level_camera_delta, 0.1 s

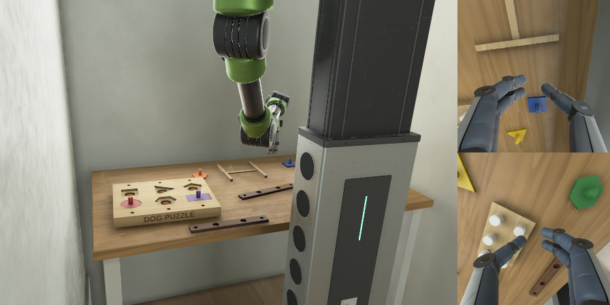R 488 480 1362, -1 100 1, 79 1 -61, 23, tips 0 -21 146, 12 19 146, -12 19 147. L 202 477 1545, -1 100 -1, -13 0 99, 23, tips 0 21 145, 12 -20 147, -12 -20 147. Base. Camera 563, 1 31 95, 100 -4 0

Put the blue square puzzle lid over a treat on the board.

R570508492499517499500t500500500i500500500m500500500 L564508524500523499501t500500500i500500500m500500500 B500500500
